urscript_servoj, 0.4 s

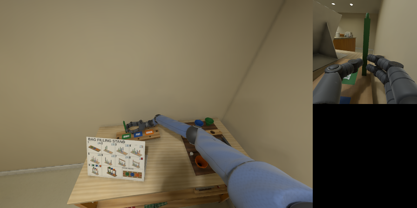R joints 53 11 -75 44 -42 56 110, 849 200 78, -16 99 -4, 99 16 2, 8, tips 0 -16 176, 15 15 177, -15 15 178. Torso joints 921. Base. Head -6 36. Camera 146 -13 891, 80 -8 -60, -11 -99 0
servoj([0.9305, 0.1861, -1.3115, 0.7636, -0.7314, 0.9827, 1.9159])
rq_move(241)
set_thumb([0.000, -0.016, 0.176])
set_index([0.015, 0.015, 0.177])
set_middle([-0.015, 0.015, 0.178])
set_torso([0.921])
set_base([0.000, 0.000, 0.0000])
set_head([-0.1069, 0.6354])

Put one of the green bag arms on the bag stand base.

servoj([0.9312, 0.1747, -1.3245, 0.7370, -0.7288, 0.9987, 1.9085])
rq_move(255)
set_thumb([0.000, 0.001, 0.168])
set_index([0.015, 0.003, 0.173])
set_middle([-0.015, 0.003, 0.173])
set_base([0.000, 0.000, 0.0001])
